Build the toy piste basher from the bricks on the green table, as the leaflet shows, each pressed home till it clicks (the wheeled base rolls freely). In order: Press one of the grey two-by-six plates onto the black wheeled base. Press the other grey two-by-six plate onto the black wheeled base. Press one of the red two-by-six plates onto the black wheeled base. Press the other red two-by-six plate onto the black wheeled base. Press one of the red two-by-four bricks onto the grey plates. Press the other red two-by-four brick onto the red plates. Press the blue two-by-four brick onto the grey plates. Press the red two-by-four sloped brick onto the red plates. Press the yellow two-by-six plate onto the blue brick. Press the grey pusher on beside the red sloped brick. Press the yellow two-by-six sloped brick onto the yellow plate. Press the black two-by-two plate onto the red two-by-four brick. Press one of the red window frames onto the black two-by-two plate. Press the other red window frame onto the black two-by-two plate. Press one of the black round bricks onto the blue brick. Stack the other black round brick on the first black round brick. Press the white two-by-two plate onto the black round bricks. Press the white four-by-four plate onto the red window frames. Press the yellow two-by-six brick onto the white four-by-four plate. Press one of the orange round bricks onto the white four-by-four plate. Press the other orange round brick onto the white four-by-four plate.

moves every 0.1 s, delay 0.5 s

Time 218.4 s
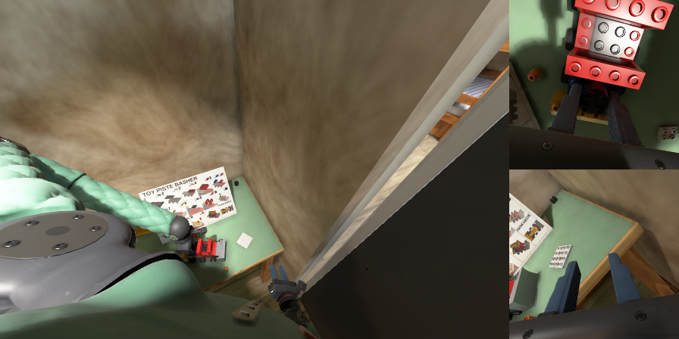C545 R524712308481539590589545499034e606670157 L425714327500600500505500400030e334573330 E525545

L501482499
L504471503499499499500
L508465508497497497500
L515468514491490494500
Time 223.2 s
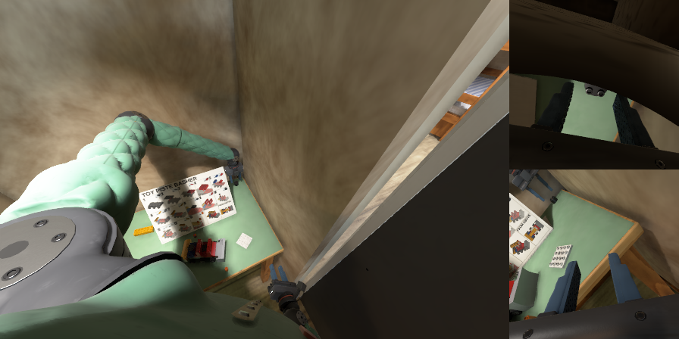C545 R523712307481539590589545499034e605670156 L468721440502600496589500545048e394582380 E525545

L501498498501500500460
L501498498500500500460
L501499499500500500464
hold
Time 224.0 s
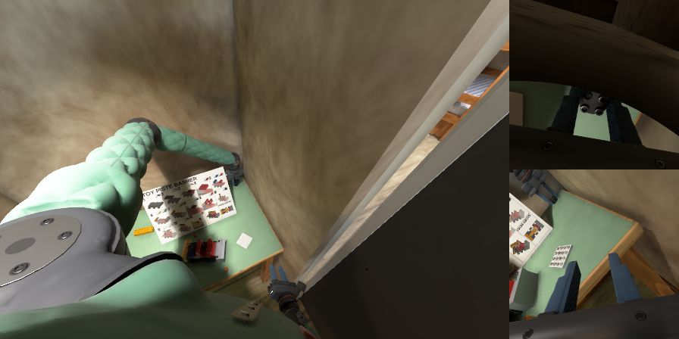C545 R523712307481539590589545499034e605670156 L468728440502600496589500545030e398587380 E525545

hold
L500497499
L500490498
L500481498e498491502
L500476499e497488502
L501475497e496489501
L506477486e496490501
L512478474
L515479468
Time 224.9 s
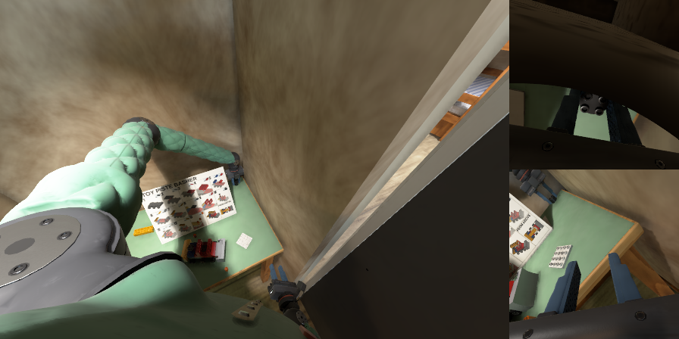C546 R523712307481539590589545499034e605670156 L468726440502600496589500545030e397587379 E525545

L515479467
L516479467
L516479467
L515479468e499491501
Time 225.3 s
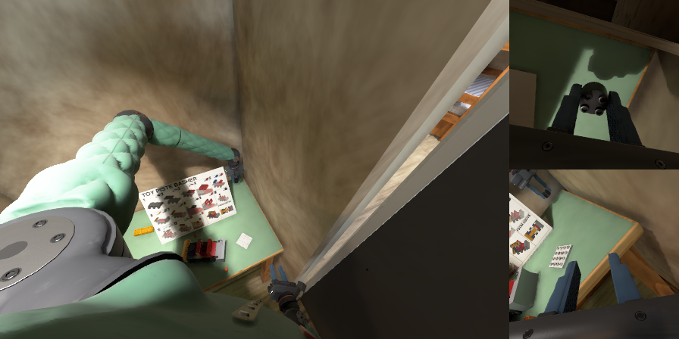C546 R523712307481539590589545499034e605670156 L470717436502600497589500545030e393580379 E525545

L515480467e499490501
L516480467e500493501
L516479467e500494501
L515479467e500493501
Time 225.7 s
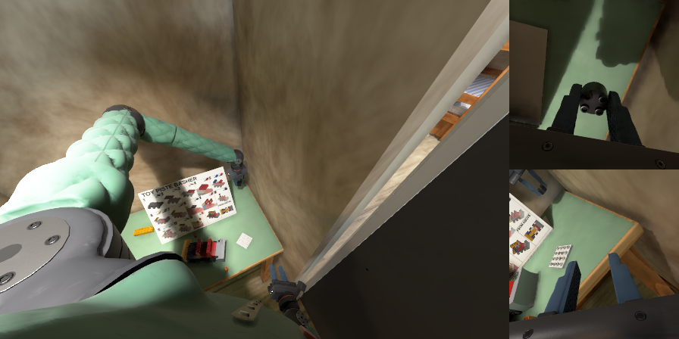C545 R523712307481539590589545499034e605670156 L477708422502600497589500545030e388574378 E525545

L513480467
L506481463499501499500
L494483460498503498500
L479487458497515494500e467493482
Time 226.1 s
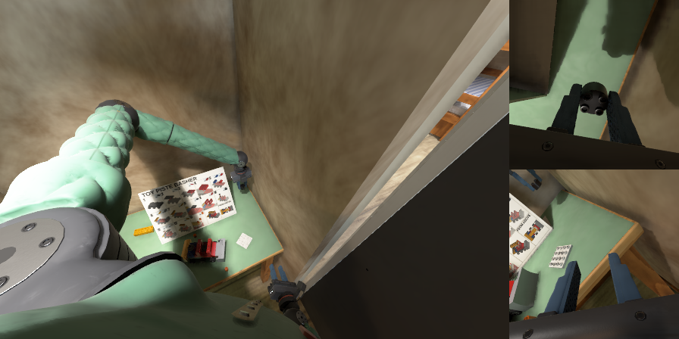C545 R523712307481539590589545499034e605670156 L483700408502600497589500545030e386570378 E525545

L466491457497527491500e457492474
L459494456498535489500e450499465
L457496455499538489500e446505458
L457498454501539490500
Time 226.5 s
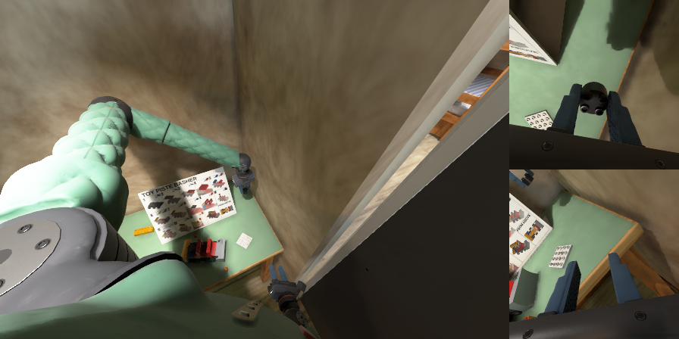C545 R523712307481539590589545499034e605670156 L486694396503600496590499544030e383568377 E525545

L456498453503539491500
L456499452505538494500
L454501450507538497500
L456503450509538501500e470494463
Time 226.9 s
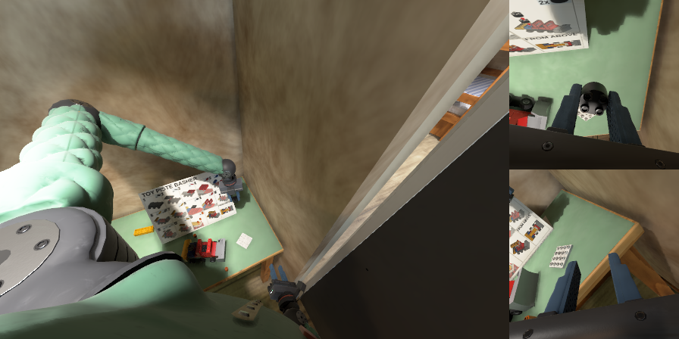C545 R523712307481539590589545499034e605670156 L472691378513599490599488507030e365565366 E525545

L457505452509538504500
L460508454509538506500
L462511457508538507500
L467515460507538507500
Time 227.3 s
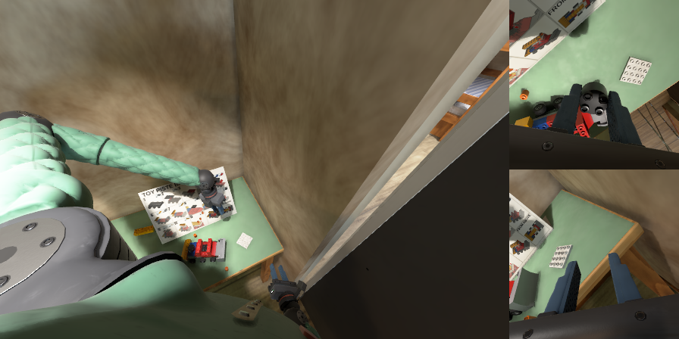C545 R523712308481539590589545499034e606670157 L451690357516598487582479446030e341565342 E525545

L473519467505535507500
L480524475503524506500
L488525485502513503500
L495517492e505510505
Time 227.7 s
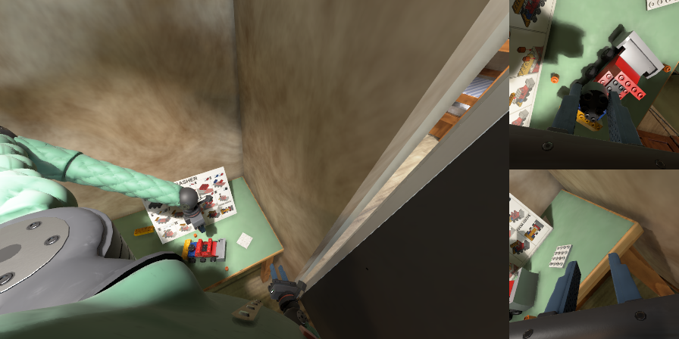C545 R524712308481539590589545499034e606670157 L436694340506600493548491413030e334564332 E525545

Le502505501
hold
L501497499500500500500
hold
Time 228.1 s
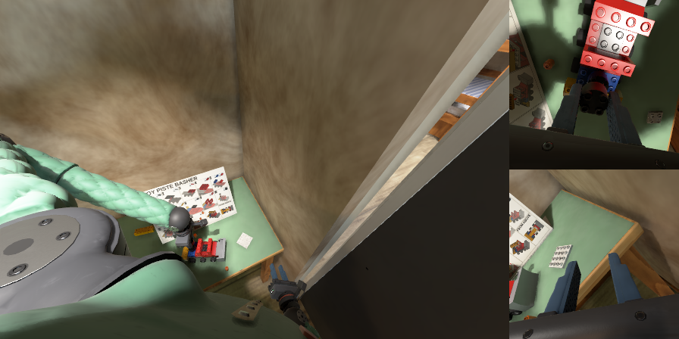C545 R524712308481539590589545499034e606670158 L425704328496600500506500400030e334566331 E525545

hold
L500501499
L501503498
L501504498e501506500
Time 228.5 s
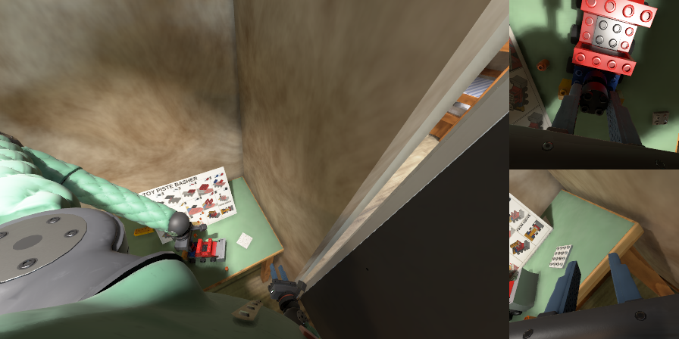C545 R524712308481539590589545499034e606670157 L425706327496600500505500400030e334567331 E525545

L502503498
L501502497
L502501499
hold
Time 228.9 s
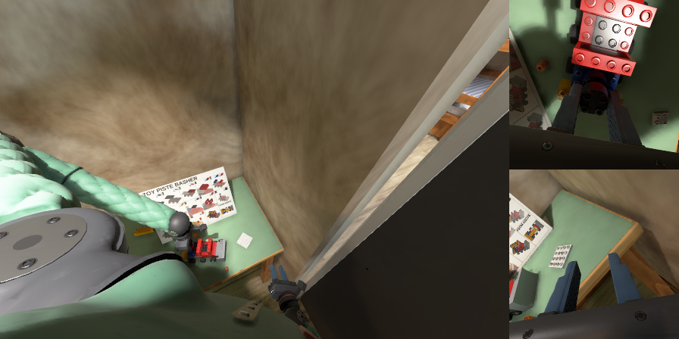C545 R524712308481539590589545499034e606670157 L425707327496600500505500400030e334568332 E525545

L501500501e499502498
L500501501e499504497
L499502500
L500506499
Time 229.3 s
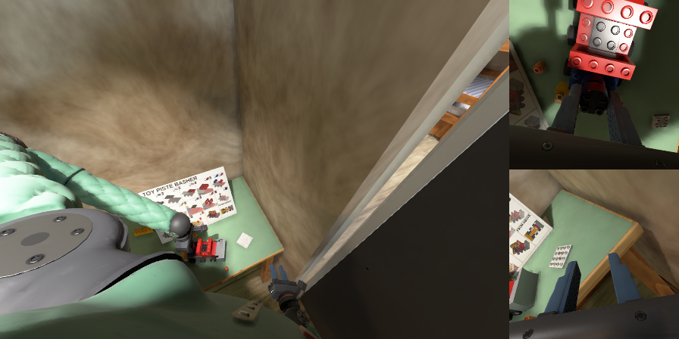C545 R524712308481539590589545499034e607670157 L425708327496600500505500400030e334569331 E525545

L500511499
L500512499
L499513499
hold
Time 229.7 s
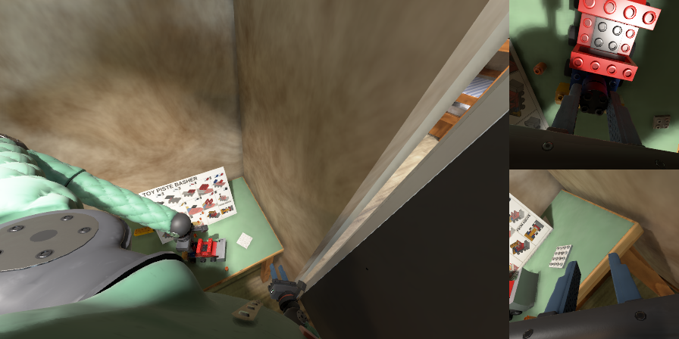C545 R523712308481539590589545499034e606670157 L425708327496600500505500400030e334570331 E525545

hold
L498507498
L498501498
L499500498
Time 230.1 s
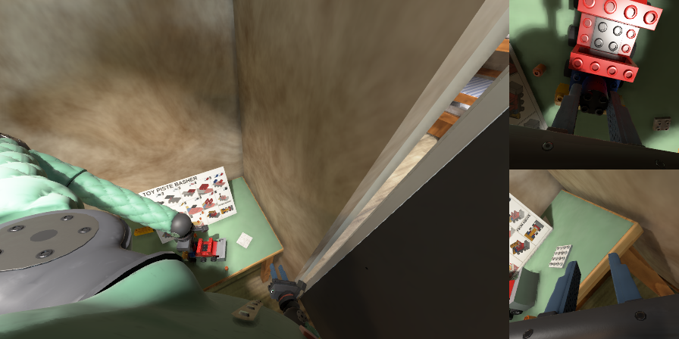C545 R523712309481539590589545499034e606670159 L425709328496600500505500400030e334571333 E525545

hold
hold
hold
hold
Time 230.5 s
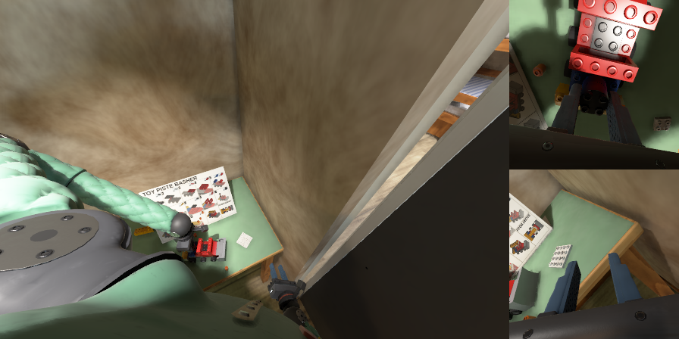C545 R523712309481539590589545499034e606670159 L425709328496600500505500400030e334570332 E525545

hold
L500500499500500500511
hold
hold
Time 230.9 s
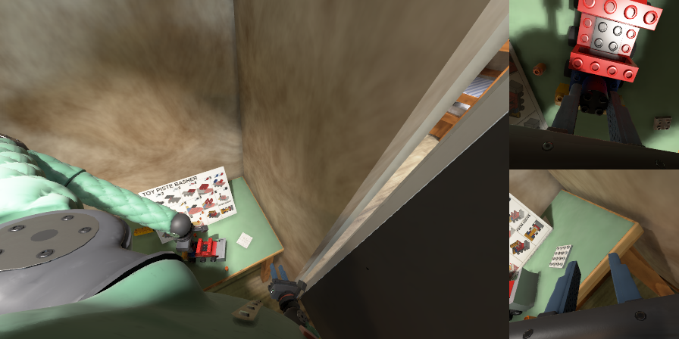C545 R524712308481539590589545499034e607670158 L425709327496600500505500400030e334570331 E525545

hold
hold
L501490498
L501478498
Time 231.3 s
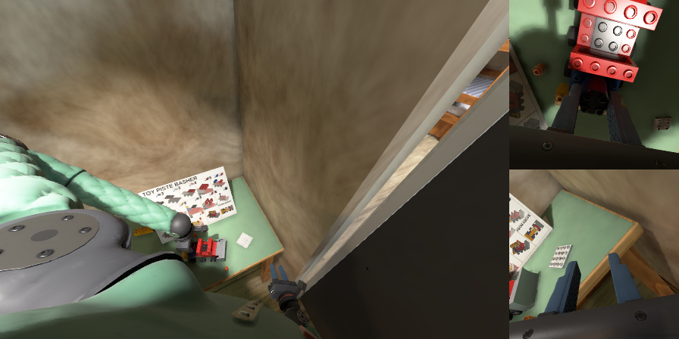C545 R523712308481539590589545499034e606670158 L425709327496600500505500400041e334570331 E525545

L499469496
L497466491500499500500
L491474478500496500500
L484489462501492499500
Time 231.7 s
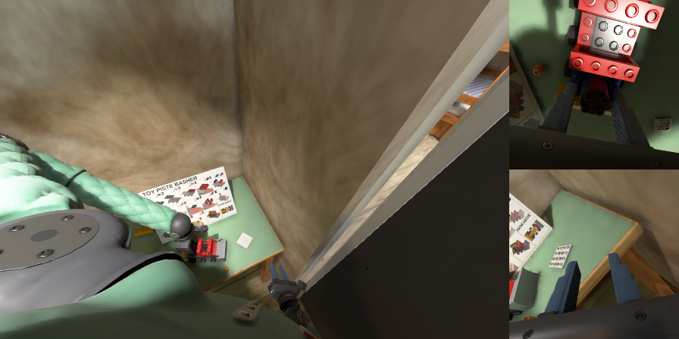C545 R524712308481539590589545499034e607670157 L425708327496600500505500400041e334570331 E525545

L479503450501489498500
L478511447500489498500
L478517449500489499500
L480523451500490499500
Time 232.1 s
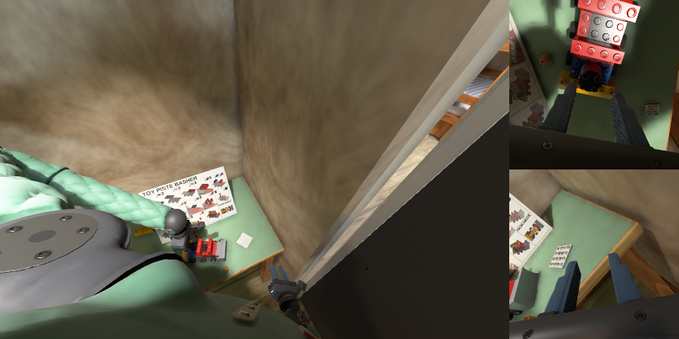C545 R524712308481539590589545499034e607670157 L424696323496600500508500400041e328563321 E525545

L482529455500491499500
L485532463500491499500
L489532473500493499500
L492529482500496500500
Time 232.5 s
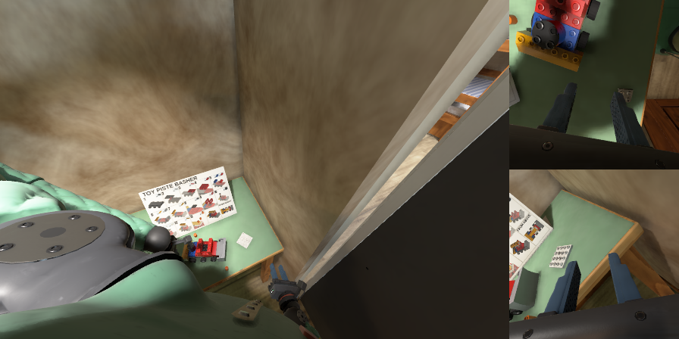C545 R524712308481539590589545499034e607670158 L416699306498600500521500402041e325560316 E525545

L496521489
hold
hold
hold
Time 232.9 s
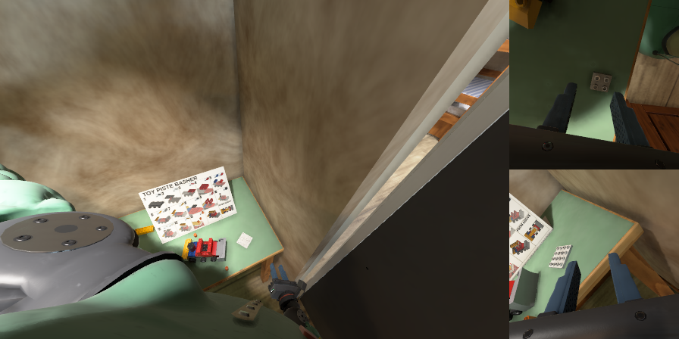C545 R524712309481539590589545499034e607670158 L409712289500600500534500406041e327566319 E525545

L501501499
L501511500
L502521501e507518506
L502520500e505517503
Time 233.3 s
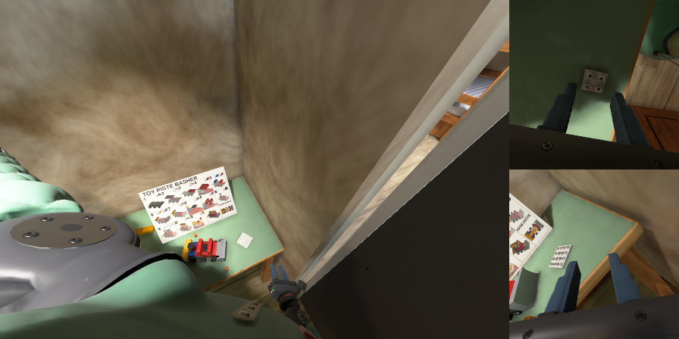C545 R524712308481539590589545499034e607670158 L407719285500600500536500407041e330573324 E525545

L500513498
L500506499
L501501499500500500460
hold
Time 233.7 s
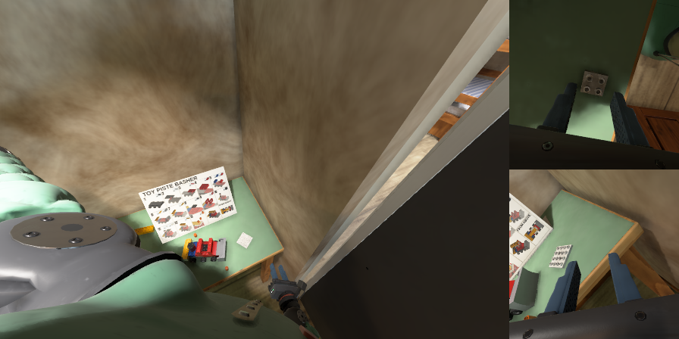C545 R524712309481539590589545499034e607670158 L407722286500600500536500407041e331575325 E525545

L500499499
hold
hold
hold
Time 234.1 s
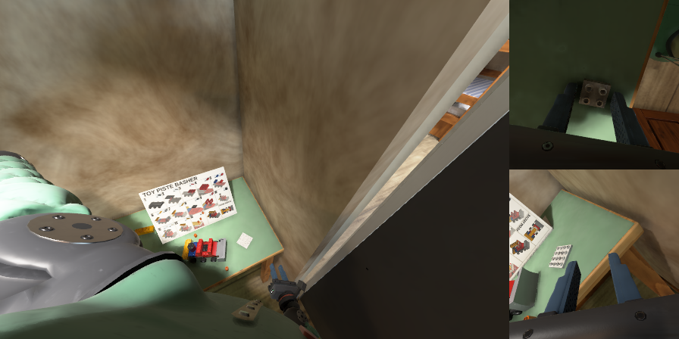C545 R524713308481539590589545499034e607670158 L408728286500600500536500407041e333581326 E525545

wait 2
L501496499
L502483501
L503467505500501500500
L506455514500503500500
L511451524500506499500
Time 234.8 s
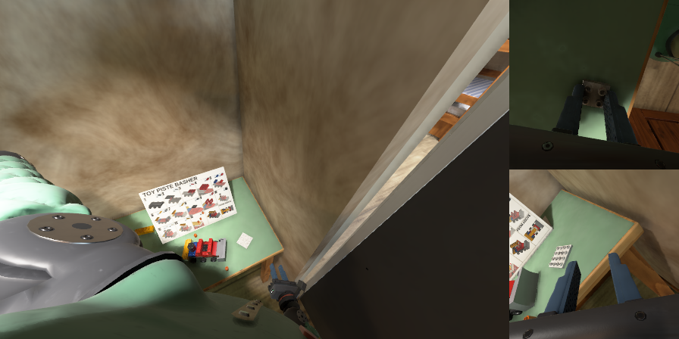C545 R524713308481539590589545499034e606670158 L408728286500600500536500407024e333581326 E525545

L516456535500508499500
L519463543500510500500
L522472549500510500500
L523478552501511500500
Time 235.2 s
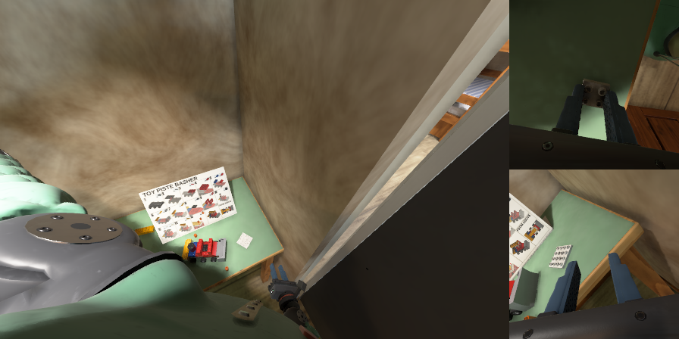C545 R524713308481539590589545499034e607670158 L409717289500600500534500406024e329571321 E525545

L522484551501511500500
L520490546500511500500
L516502534500508500500
L510512521501505500500
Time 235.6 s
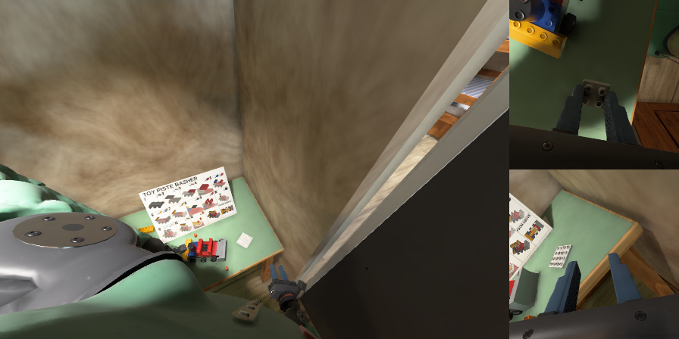C545 R524713309481539590589545499034e606670158 L416701306500600499522499402024e325560317 E525545

L505511510
hold
hold
hold
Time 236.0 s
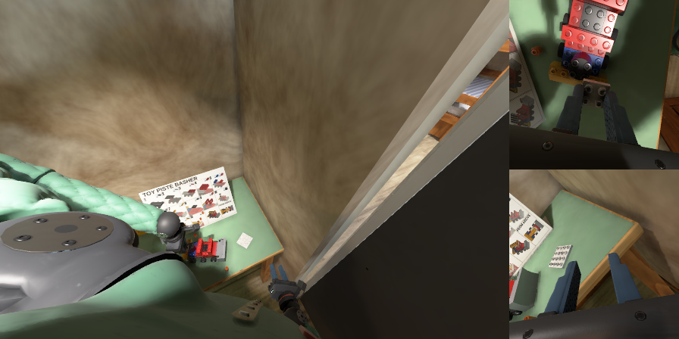C545 R524713308481539590589545499034e606670158 L424698325500600499507499400024e327563320 E525545

L501499498
hold
L501501499
L502502498
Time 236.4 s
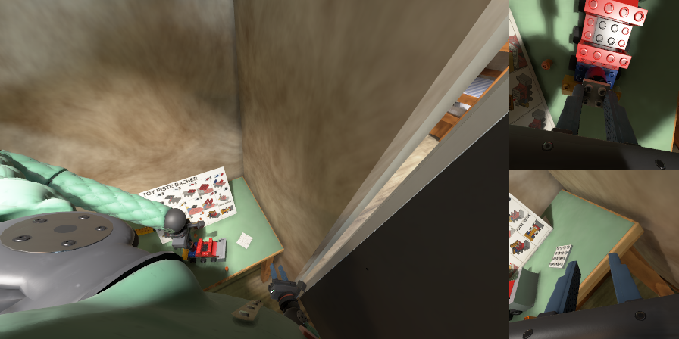C545 R524712308481539590589545499034e606670157 L425701327500600500506500400024e329565323 E525545

L502503497
L502503498
L501502498
L501502499
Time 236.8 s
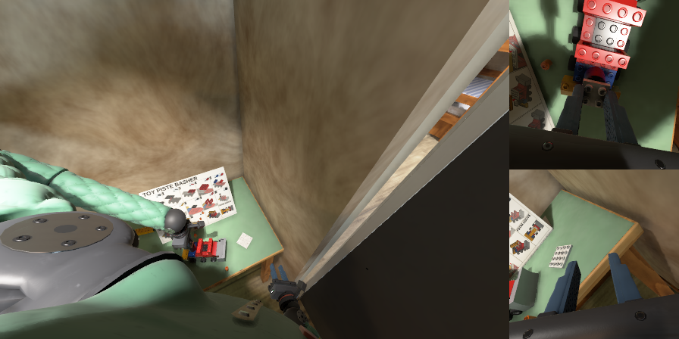C545 R524713308481539590589545499034e606670158 L425701327500600500506500400024e329566323 E525545

L502501499
L502501500
L500501501
L499503501
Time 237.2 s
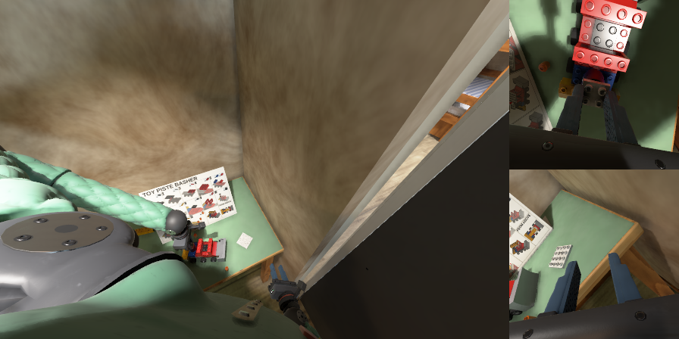C545 R524713308481539590589545499034e606670157 L426703327500600500506500400024e330567324 E525545

L499508500
L500511499
L500511499
L500512499
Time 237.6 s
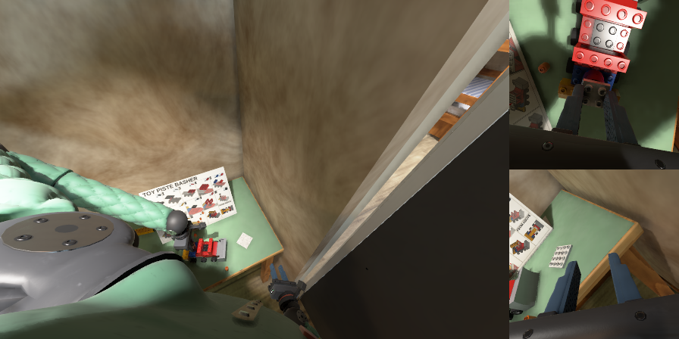C545 R524713308481539590589545499034e606670158 L426703327500600500506500400024e330568325 E525545

L499513499
L498512499
L497506498
L498501498
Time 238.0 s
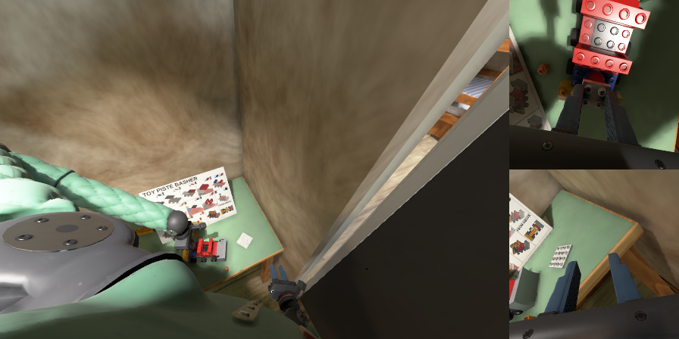C545 R523713309481539590589545499034e606670158 L426705328500600500505500400025e330568326 E525545

L499500498
hold
hold
hold
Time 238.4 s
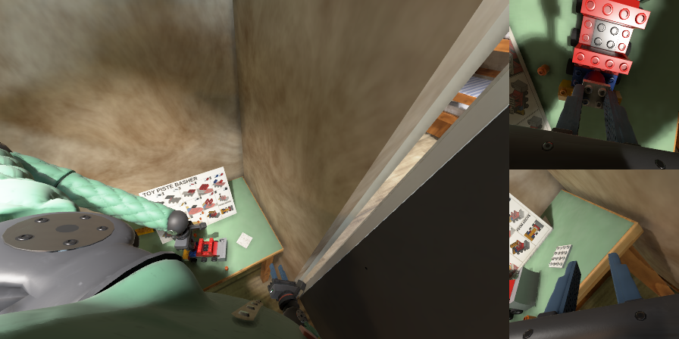C545 R523713309481539590589545499034e605670159 L426705328500600500505500400024e330568326 E525545

hold
hold
L500500499500500500510
hold
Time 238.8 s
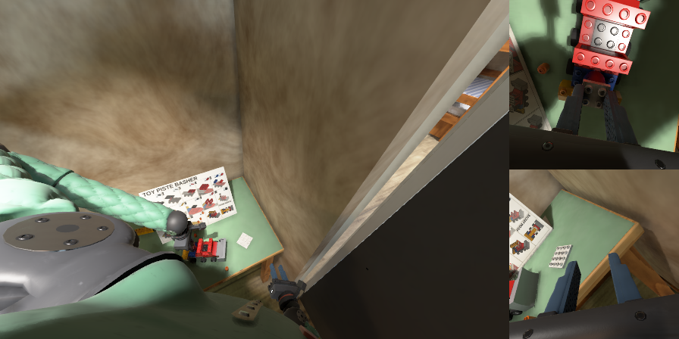C545 R524712308481539590589545499034e607670158 L426704327500600500505500400024e330568325 E525545

hold
hold
hold
L500494498
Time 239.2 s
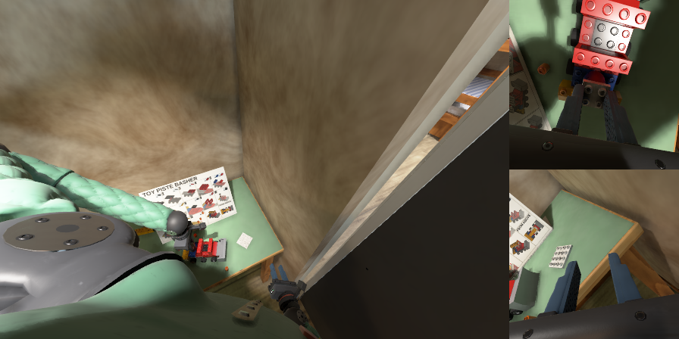C545 R524712308481539590589545499034e606670158 L426704327500600500505500400024e330568325 E525545

L501489498
L505480500500501500500
L512472502500502500500
L528475506500506500500
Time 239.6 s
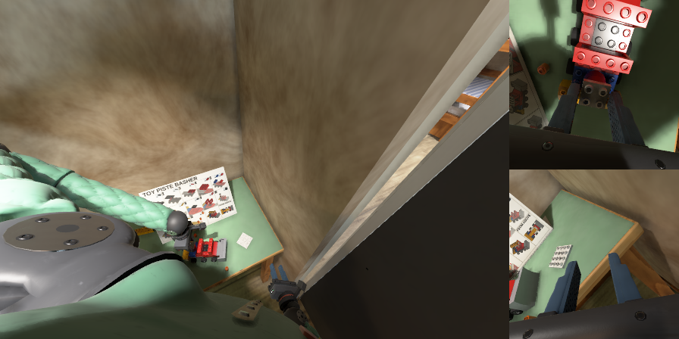C545 R524712308481539590589545499034e606670157 L426705327500600500505500400034e330568325 E525545

L545489511500512500539e521523531
L556502513500516500500
L560507516500516500500
L559511513500515500500
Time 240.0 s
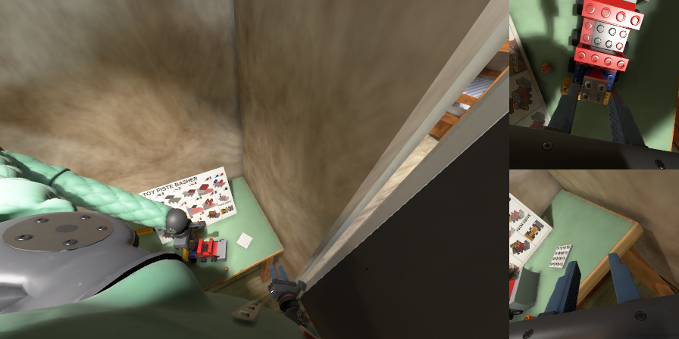C545 R524712308481539590589545499034e606670157 L428697328500600500504500400034e329565323 E525545

L557514512500514500500
L555518512501514500500e550534541
L553522512501514500500e554531539
L549527511500514500500
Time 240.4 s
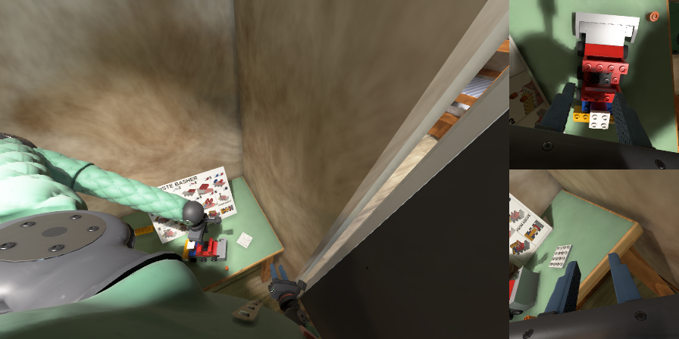C545 R524712309481539590589545499034e607670158 L446695333500600500487500401055e337573334 E525545

L543531510500513500500
L531531507500510500500
L520528504501506499500
L509518501
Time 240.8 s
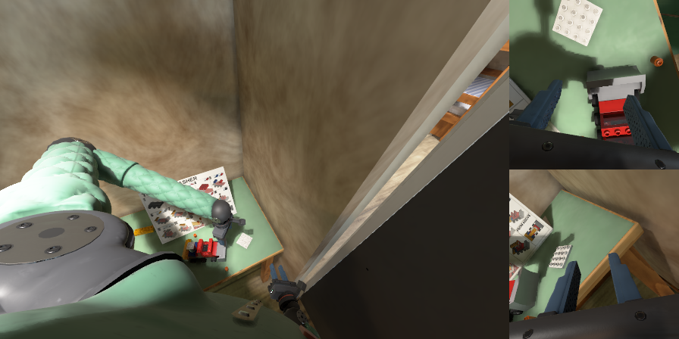C545 R523712308481539590589545499034e606670157 L472704339500600500465500406073e362592356 E525545

L503507499
L501500499500500500500
hold
hold
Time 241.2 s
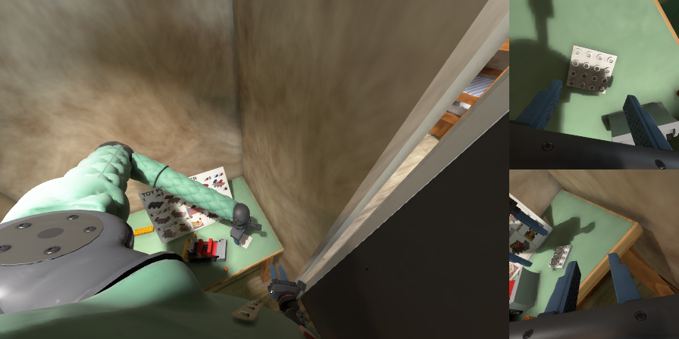C545 R523712308481539590589545499034e605670157 L485716342500600499452499412073e375601363 E525545

L502511499
L503522499
L502521498
L500512499
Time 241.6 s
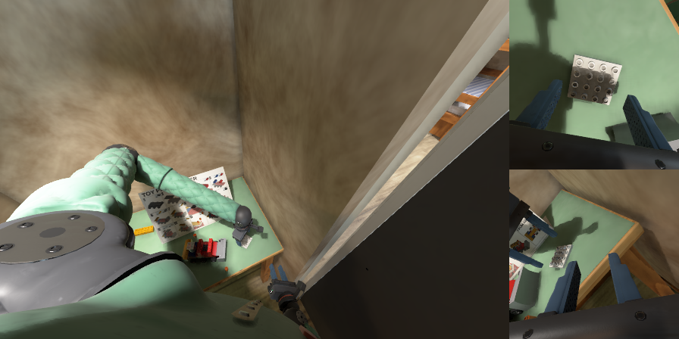C545 R523712308481539590589545499034e605670157 L486719343500600500451500413073e378604364 E525545

L500504499
L500501499501501500460
L501500499501501500460
L501499499500500500460
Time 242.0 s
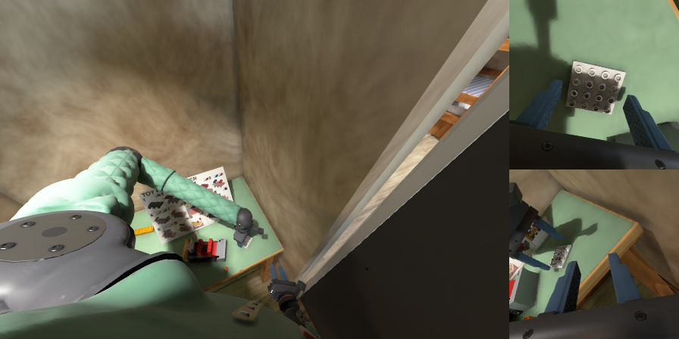C545 R523712308481539590589545499034e605670157 L487726343500600500451500413073e380607364 E525545

L500499499500500500460
L500499499500500500490
L500499498500500500490
L500499499500500500490
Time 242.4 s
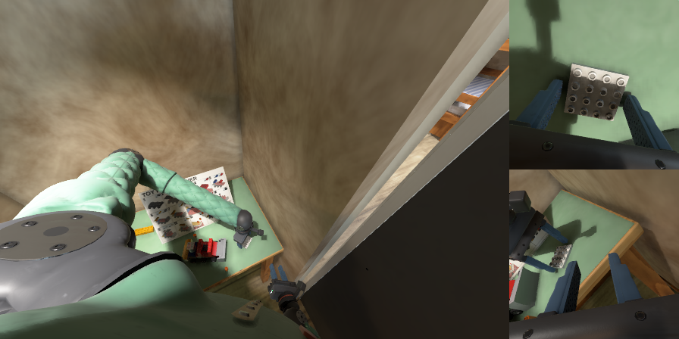C545 R523712308481539590589545499034e605670157 L487728343500600500450500413068e381609363 E525545

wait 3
L500496498
L498481498e496489503
L494465497500498500500e487480502
L483453494500494500500e474473495
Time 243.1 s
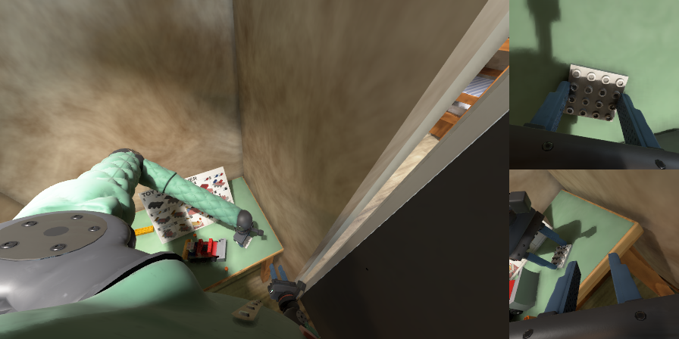C545 R523712308481539590589545499034e605670157 L487728343500600500450500413056e381609363 E525545

L471451489500489501500
L460456486500486500500
L451463483500483500500
L447472482500482500500
L445479481500481501500
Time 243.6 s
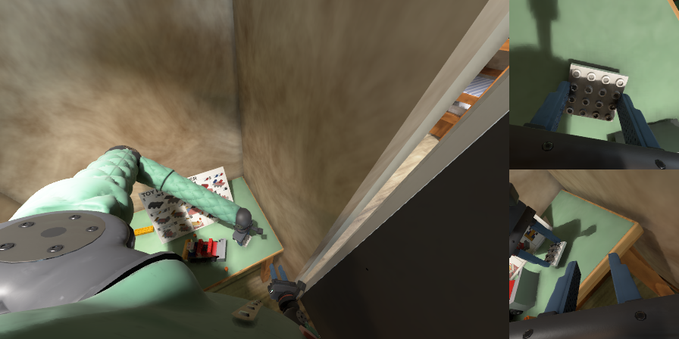C545 R523712308481539590589545499034e605670157 L485719342500600500452500412056e374602362 E525545

L445485481500481501500
L451490483500481500500
L462502486499485500500
L476512491499491500500
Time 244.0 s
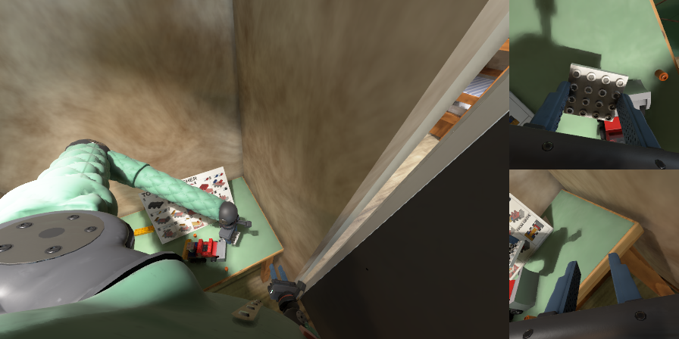C545 R523712308481539590589545499034e606670157 L467702336501600500472501404056e354589350 E525545

L488512496500495501500
hold
hold
hold
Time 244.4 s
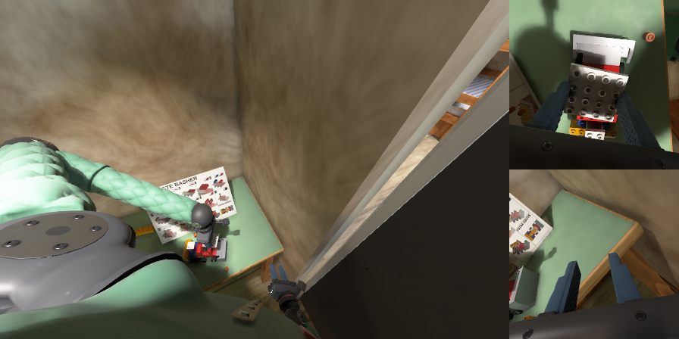C545 R524712308481539590589545499034e606670157 L446697330500600500499500400056e338577335 E525545

L501500498
L501503498500501500500
L502504498
L502503498
